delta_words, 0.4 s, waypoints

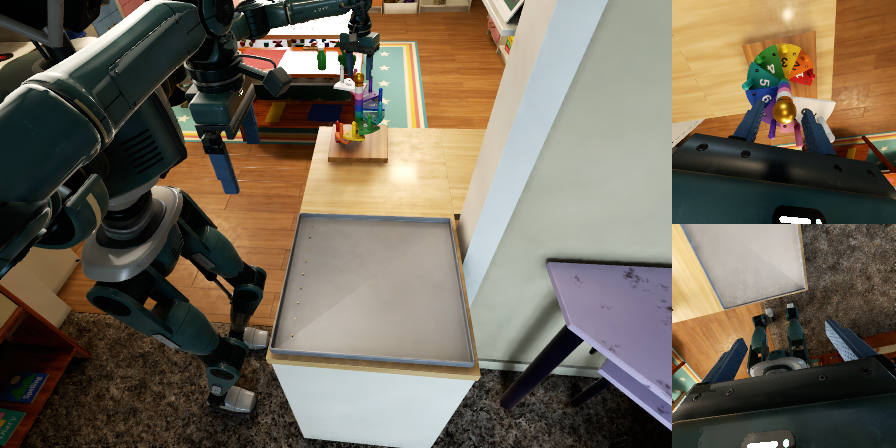R -157 332 444, 0 100 0, -10 0 -100, 110. L 51 526 1129, 0 100 0, -89 0 47, 53. Base. Camera 801, -3 74 68, 100 4 0

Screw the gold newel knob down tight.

R right 0 L left 26 up 51 near 26 open 36 B500500500
